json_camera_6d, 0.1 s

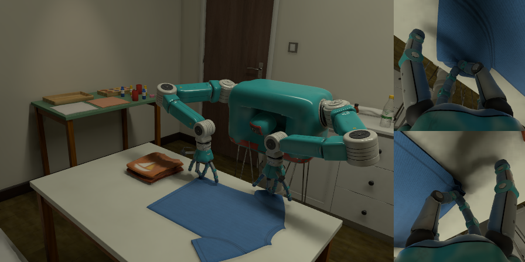R 26 191 1373, -2 94 35, 66 -25 71, 0, tips 0 -9 122, 76 0 122, 0 -3 120, -75 0 122. L 295 240 1240, 0 93 36, -66 27 -70, 0, tips 0 6 124, 75 0 122, 0 -7 123, -80 0 121. Base. Camera 655, 3 -94 -33
{"right": {"position": [0.026, 0.191, 1.373], "rotation": [-0.752, -0.243, 0.613, 0.659, -0.247, 0.711], "gripper": 0.000, "thumb": [0.000, -0.009, 0.122], "index": [0.076, 0.000, 0.122], "middle": [0.000, -0.003, 0.120], "ring": [-0.075, 0.000, 0.122]}, "left": {"position": [0.295, 0.240, 1.240], "rotation": [0.754, 0.234, -0.614, -0.657, 0.270, -0.704], "gripper": 0.000, "thumb": [0.000, 0.006, 0.124], "index": [0.075, 0.000, 0.122], "middle": [0.000, -0.007, 0.123], "ring": [-0.080, 0.000, 0.121]}, "base": [0.000, 0.000, 0.000]}

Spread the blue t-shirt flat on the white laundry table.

{"right": {"position": [0.037, 0.188, 1.381], "rotation": [-0.752, -0.246, 0.612, 0.659, -0.257, 0.707], "gripper": 0.000, "thumb": [0.000, 0.012, 0.107], "index": [0.073, 0.000, 0.123], "middle": [0.000, -0.028, 0.096], "ring": [-0.073, 0.000, 0.123]}, "left": {"position": [0.306, 0.236, 1.248], "rotation": [0.754, 0.237, -0.613, -0.657, 0.282, -0.699], "gripper": 0.000, "thumb": [0.000, -0.022, 0.102], "index": [0.075, 0.000, 0.122], "middle": [0.000, 0.029, 0.091], "ring": [-0.084, 0.000, 0.118]}, "base": [0.000, 0.000, 0.000]}
